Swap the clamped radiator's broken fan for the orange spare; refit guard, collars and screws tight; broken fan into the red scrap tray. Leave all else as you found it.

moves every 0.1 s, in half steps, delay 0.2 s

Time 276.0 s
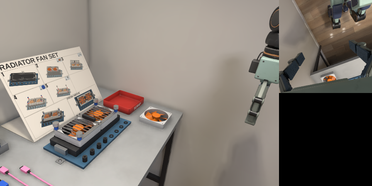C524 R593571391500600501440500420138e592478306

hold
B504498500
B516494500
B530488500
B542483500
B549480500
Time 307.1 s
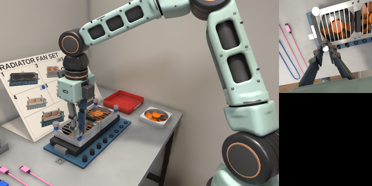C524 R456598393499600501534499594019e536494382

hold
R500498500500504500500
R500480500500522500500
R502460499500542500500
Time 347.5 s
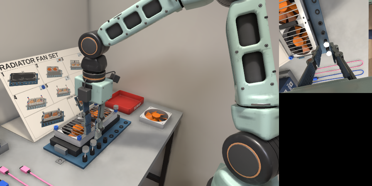C524 R467596392498600502589503454029e544485369

R491494561498568501500
R486500582500590500500
R485502591499602498500
R486500593500606500500
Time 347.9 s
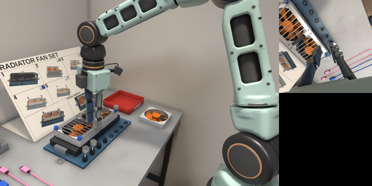C524 R466592402499600501563501422029e542487371

R485500596503608501500
R484500594502608499500
R484500594500608500500e465538539
R486502595501606502500e468540540
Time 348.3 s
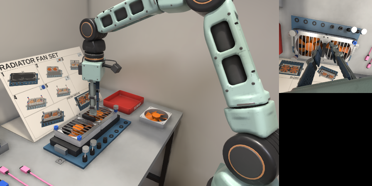C524 R463592423500600501487501401029e535492378

R488500592503604501500
R484500587503600501500
R487502569503582501500
R493502550503566501500
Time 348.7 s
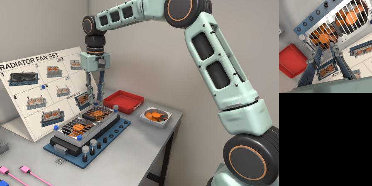C524 R460592443500600500419500441029e526502387

R495502532501570502500
R497506520500586500500
R499508513500598500500
R496508508502604499500
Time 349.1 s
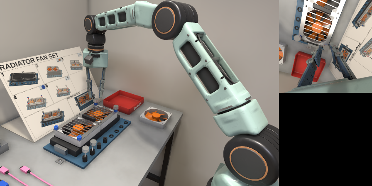C524 R458593453500600500400500494029e520509391

R498508505502606499500
R499510503501606502500
R501510502501608502500
R501510502500608500500
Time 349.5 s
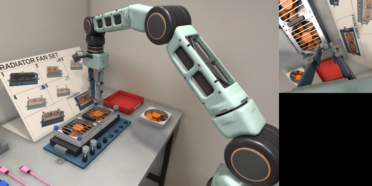C524 R458594455500600501426500567029e516512390

R500510500500606500500
R500510500500606500500
R500508500500608500500
R499510498500602500500
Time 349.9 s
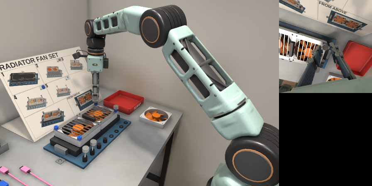C524 R458597455500600501499499600029e513513387

R499508498500586500500
R500506500500564500500e495502498
R500504500500534500500
hold
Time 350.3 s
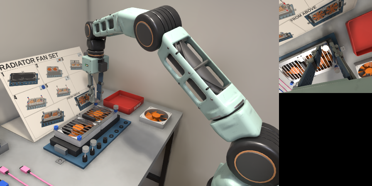C524 R458598455500600501564500577029e509514384

hold
R498498501500492500483
R500498500500478500500
R500500500502442499500
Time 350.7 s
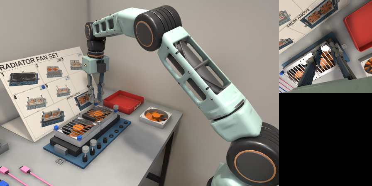C524 R458599455500600501570500571029e509514385

R500500500502408499500
R500500500500392500500
R500500500498390501500
R500500500500390500492
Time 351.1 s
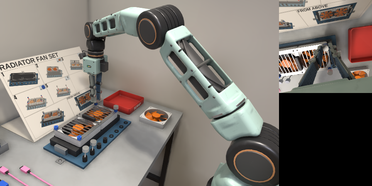C524 R458599455500600501526499597020e511513386

R500500500500390500500
R500500500499390498500
R500500500499390498500
R500500500500390500500
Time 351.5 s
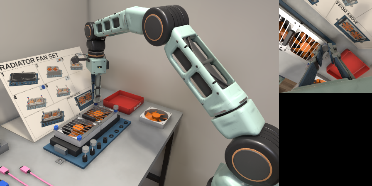C524 R458599455500600501445499584019e514512388

R500500500498390501500
R500500500499390498500
R500500500499388498500
R498500501500390500500
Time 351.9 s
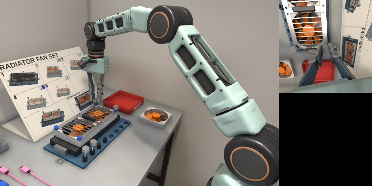C524 R458599455500600501401499515019e518512392

R498500501500390500500
R498500501499390498500
R498500501499390498500
R498500501500390500500e518506519
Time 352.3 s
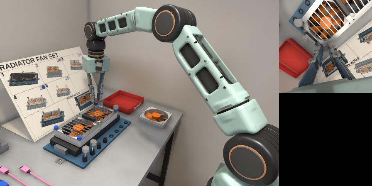C524 R458599455500600501423500436019e521512395

R498500501500390500500
R498500501500390500500
R498500501500388500500
R498500501500388500500
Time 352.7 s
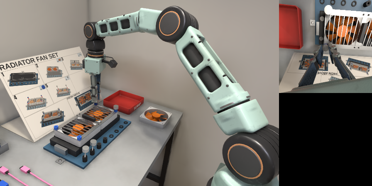C524 R458599455500600501497501400019e524514399

R500500500500390500500
R500500500500390500500
R500500500500390500500
R500500500500390500500
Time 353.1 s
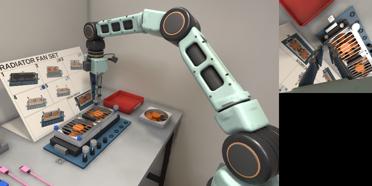C524 R458599455500600501573501432019e527515402

R500500500500388500500
R500500500500390500500
R500500500499390498500e512518521
R500500500499388498500
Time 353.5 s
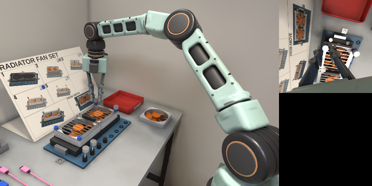C524 R458599455500600502600500509019e530516405

R500500500500396500500
R500500500500436500500
R500500500500478500500
hold
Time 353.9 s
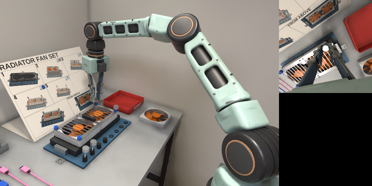C524 R458599455500600501565499576019e533519409

hold
R500500500500508500510
R500500500500522500500
R500500500500558500500
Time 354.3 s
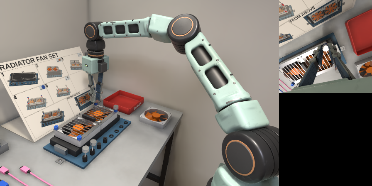C524 R458599455500600501562499578019e533519409

R500500500500592500500
R497500499500606500500
R500500500500610500500
R500500500500610500500
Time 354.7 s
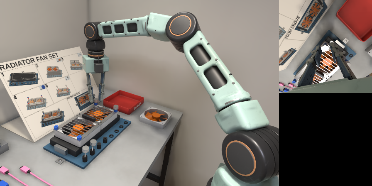C524 R458599455500600501593499537029e532518407

R500500500500612500500
R500500500501610502500
R500500500501610502500
R500500500500612500500e489496489
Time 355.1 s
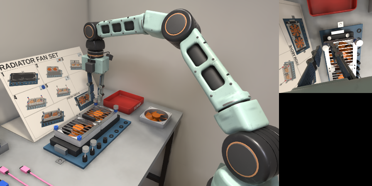C524 R458599455500600501589500455029e528516404

R500500500500610500500
R501500502500610500500
R500498500500610500500
R500500500500610500500
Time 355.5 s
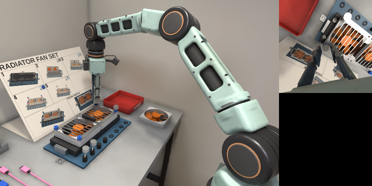C524 R458599455500600501526501403029e526514401

R500500500500610500500
R500500500500610500500
R500500500501610502500
R499500498501612502500
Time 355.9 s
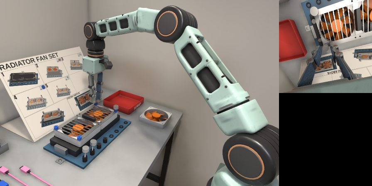C524 R458599455500600501445501416029e523513397

R500500500500610500500
R500500500500608500500
R500500500500610500500
R500500500500610500500
